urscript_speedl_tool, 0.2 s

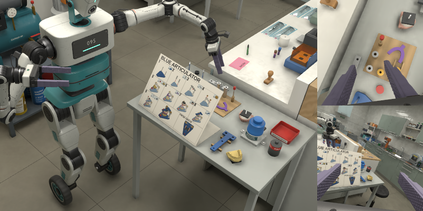R -325 970 1321, 99 7 11, 12 -23 -97, 128. L 395 1199 1767, 37 92 -10, -25 -1 -97, 62. Base. Camera 2218, 3 64 77, 100 -5 0

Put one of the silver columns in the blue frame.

speedl(in_tool([0.000, 0.000, 0.000, 0.00, 0.00, 0.00]), a=5) # right
rq_move(0) # right
speedl(in_tool([-0.017, -0.004, 0.052, 0.00, 0.00, 0.00]), a=5) # left
rq_move(183) # left
set_base([0.002, 0.000, 0.00])
